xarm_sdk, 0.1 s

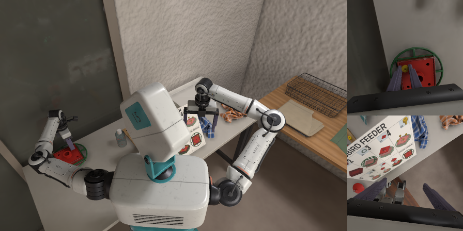R 413 -151 299, 0 0 -100, 0 -100 0, 128. L 452 604 51, 0 0 -100, -74 -68 0, 24. Base. Camera -359 -70 1120, 72 4 -69, 6 -100 0
right.set_servo_cartesian([413.5, -151.5, 298.6, -180.0, 0.0, 0.0])
right.set_gripper_position(850)
left.set_servo_cartesian([451.6, 603.7, 50.7, 179.8, 0.1, -47.4])
left.set_gripper_position(156)
base.move(0.0, 0.0, 0.0)

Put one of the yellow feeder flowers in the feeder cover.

left.set_servo_cartesian([451.6, 603.7, 48.0, 179.7, 0.2, -47.4])
left.set_gripper_position(1)
base.move(0.1, 0.0, 0.0)
